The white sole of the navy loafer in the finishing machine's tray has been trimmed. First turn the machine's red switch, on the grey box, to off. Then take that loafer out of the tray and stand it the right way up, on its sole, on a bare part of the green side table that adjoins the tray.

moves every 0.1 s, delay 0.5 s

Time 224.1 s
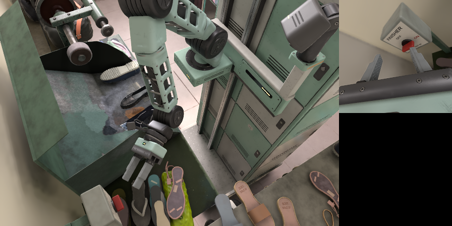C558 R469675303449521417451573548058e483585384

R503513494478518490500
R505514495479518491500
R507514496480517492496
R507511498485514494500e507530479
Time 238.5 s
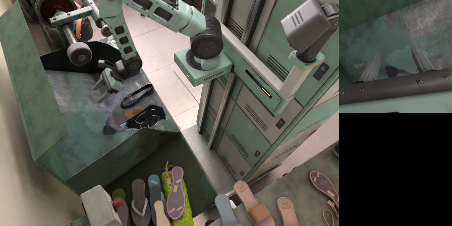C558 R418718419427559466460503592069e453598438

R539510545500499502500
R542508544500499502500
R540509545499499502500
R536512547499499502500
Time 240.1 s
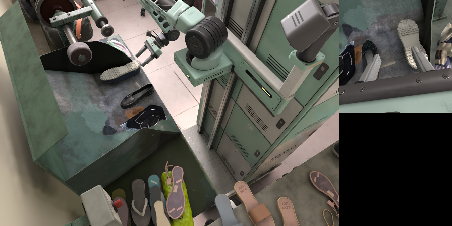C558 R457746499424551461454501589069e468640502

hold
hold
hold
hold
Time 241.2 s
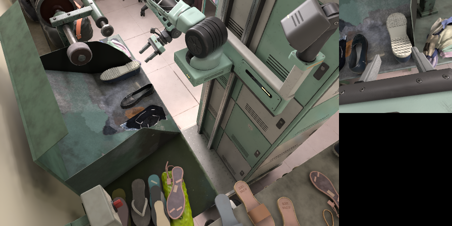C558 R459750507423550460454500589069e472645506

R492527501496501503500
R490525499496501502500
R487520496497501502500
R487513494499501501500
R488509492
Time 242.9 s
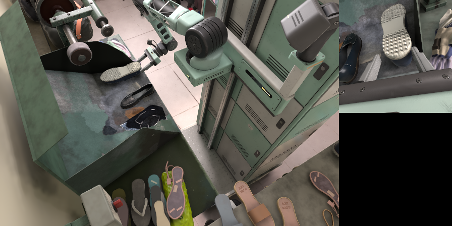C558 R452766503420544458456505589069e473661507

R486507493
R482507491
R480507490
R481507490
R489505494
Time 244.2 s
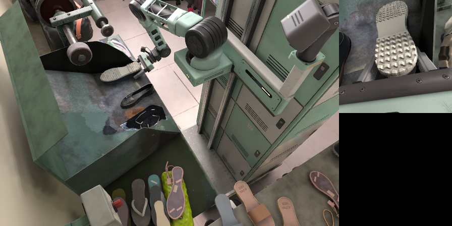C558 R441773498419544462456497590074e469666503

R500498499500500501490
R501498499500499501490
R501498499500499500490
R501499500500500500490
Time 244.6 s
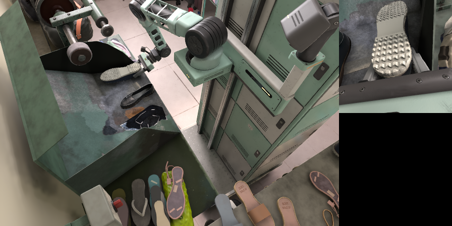C558 R441773498419544462456497590054e469666503

hold
hold
hold
hold
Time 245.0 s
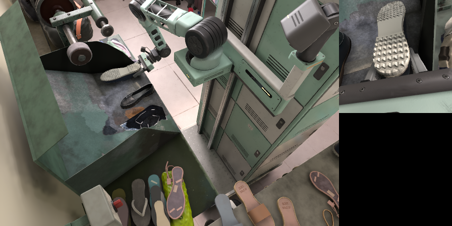C558 R441773498419544461455497589052e469666502

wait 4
R501490500
R501480499501500500500
R502466497
R504459495500499499500
R508454493498498497500
R511456490496497496500
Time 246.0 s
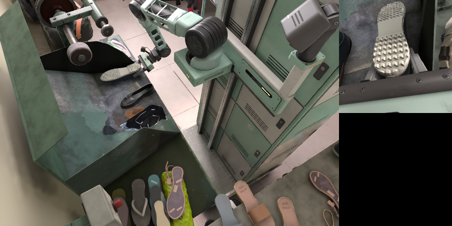C558 R442773498419544461455497589052e469665503

R512464489495496496500
R511474491495496496500
R507485494
hold
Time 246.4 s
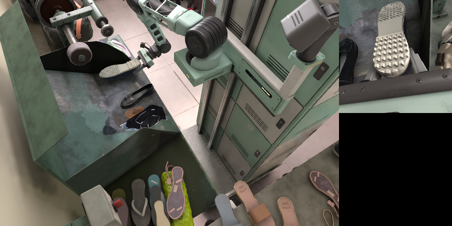C558 R442762497419545462455496589052e467655502

hold
hold
R505496497498498499504
R512494494495496497500
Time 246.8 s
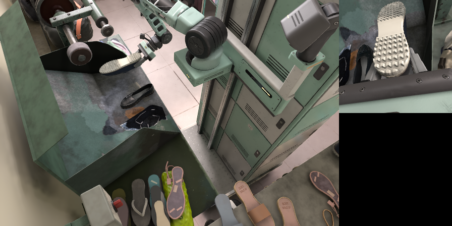C558 R447747493425549455451505587052e465640499

R522490489491492494500
R530487484489490492500
R536484481487487489500
R540483479487486486500
R542482479488485484504
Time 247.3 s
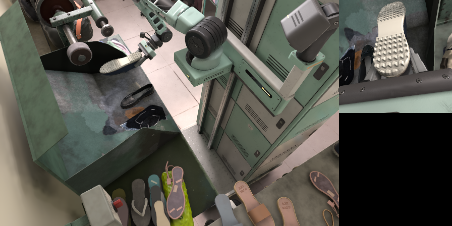C558 R448746493427549453449507586052e465639498

R543482478489485483500
R544483477490486482500
R544483475491486481500
R544484472491487480500
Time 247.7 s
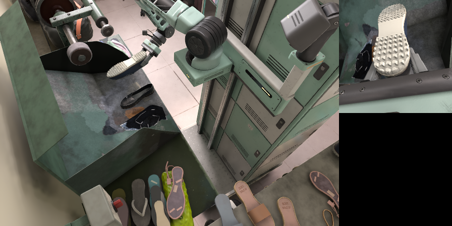C558 R460741487441549436440526575053e464637497

R542486470492487480500
R542488467493488479500
R541489464493489478500
R540490462494490477500
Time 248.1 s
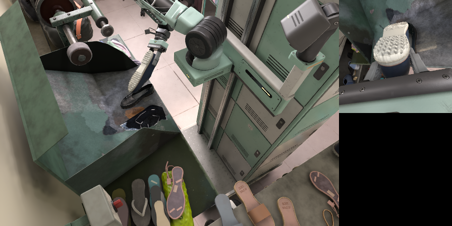C558 R474736480464551422436548560053e461635493

R539492460494490477500
R537493458495491477500
R536495456496492476500
R534496454497492476500
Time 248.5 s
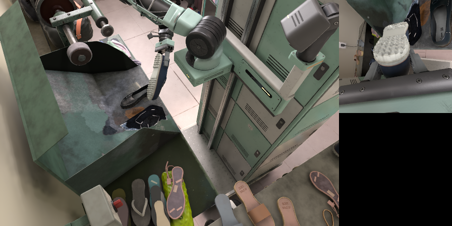C558 R493730467496548412446572543053e452637482

R532497454498492477500
R531498453499493476500
R529498453500494476500
R526499451502495476500
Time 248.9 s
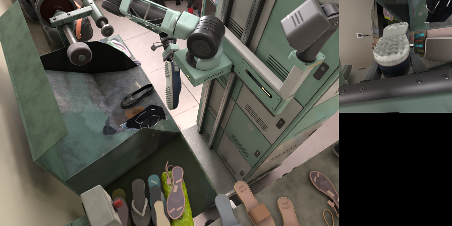C558 R507727452520540411467589532053e444645469

R524500449504496476500
R521502449506497476500
R518503448507499476500
R513505447509500477500
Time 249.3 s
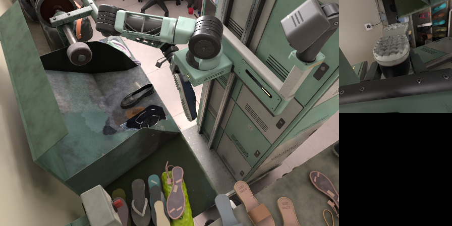C558 R520727434541529413494596529053e439657451

R510506446510502478500
R507507444512504479500
R504507444513507480500e508501458
R500506444513509481500
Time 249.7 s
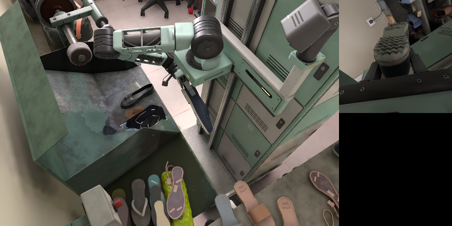C558 R529727414553519417523590536053e438666429

R497506445513511482500
R495506447513512483500
R494506447513513483500
R493506449513514484500
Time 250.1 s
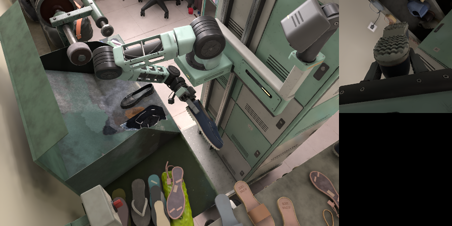C558 R533730393556516418549573548053e441668410

R492506451512515484500e504497486
R492506453512515484500
R493509457512515484507
R492516465512514486500
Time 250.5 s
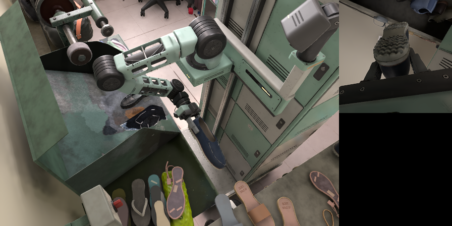C558 R533733372548519414571548551053e444666400

R491524476511513490500
R490531494509509496500e503517501
R492536509508506500500e503519501
R493538516508503503500
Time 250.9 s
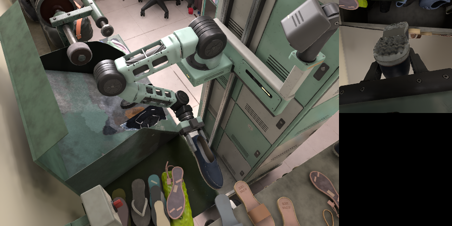C558 R531736353536525410588522542053e446666394

R495538516508503503500
R495536514508503503500
R495535513509503503500
R495532510509503503500e505512497
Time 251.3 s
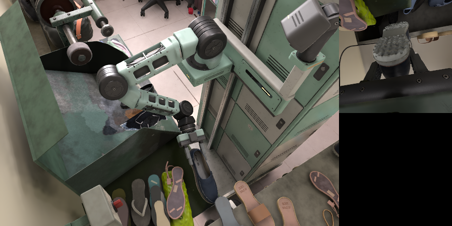C558 R527746346526535410595506530054e447672394

R496529509508503503500e506511494
R498519506506502503500e504507496
Re502503498
hold
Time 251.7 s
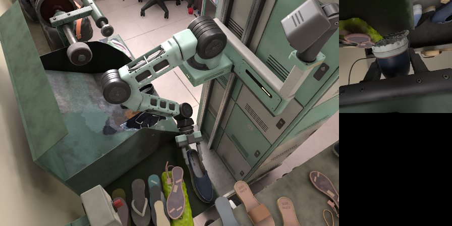C558 R525761352521545413596507527054e448680396

hold
R500501500501500501518
hold
hold
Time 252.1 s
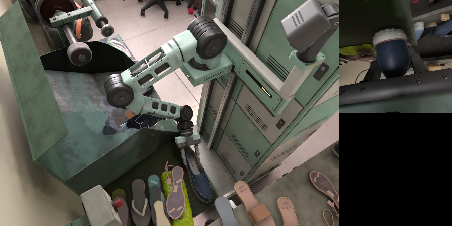C558 R524770355518552417597507525054e450683395

hold
hold
hold
R500494502499500500500
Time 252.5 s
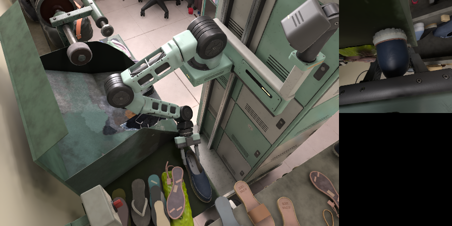C558 R524770355518553417597506525063e450682395

R500485505498500499500
R498474511495501499500
R496463516493501498500e489485516
R493459524492501498500
R491460530491501497500
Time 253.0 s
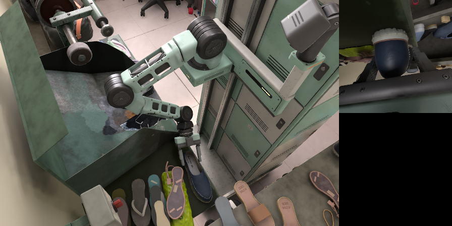C558 R524770355518554417596507525072e450682395

R490468531492501496500
R491475527494501496500
R494484518496500497500
R497493509
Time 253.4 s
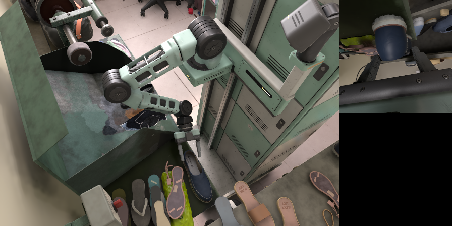C558 R522759360518548414597507524072e446677401

hold
R501500500
hold
hold
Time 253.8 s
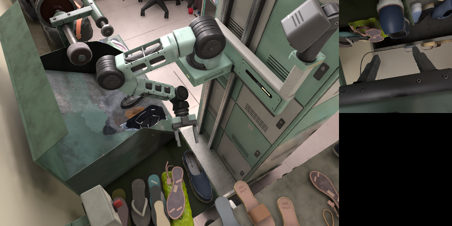C558 R518747371519539410597504522072e441672412

hold
hold
R501500499
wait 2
R501500500
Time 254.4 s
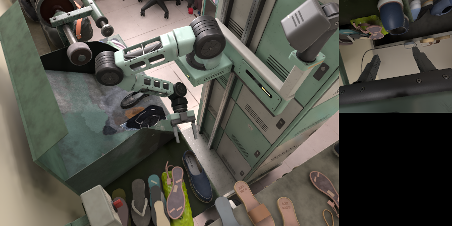C558 R518746372519537409597504522072e441672413

hold
hold
hold
hold
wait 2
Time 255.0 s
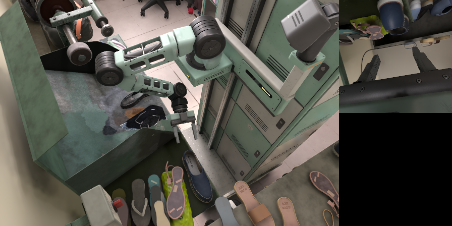C558 R518747372520537409597504522072e441672412

hold
hold
hold
hold
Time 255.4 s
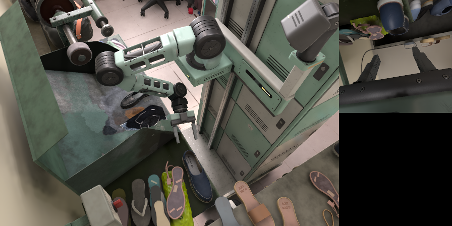C558 R518747372520537409597504522072e441672412

done
